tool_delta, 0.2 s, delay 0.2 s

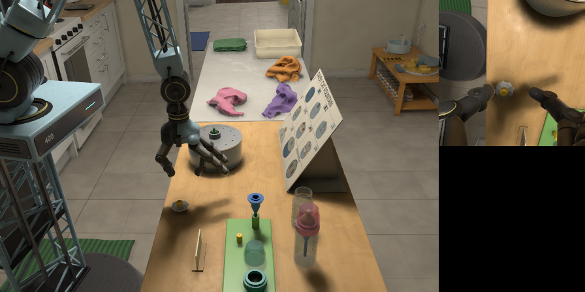R -140 688 1024, -1 100 0, 100 1 0, 58, tips 0 -42 176, 30 124 157, 0 40 178, -30 124 157. Base. Camera 804, -2 51 86, 100 5 0

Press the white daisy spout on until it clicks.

R451481513500500499501t500500500i500500500m500501500r500500500 B500500500
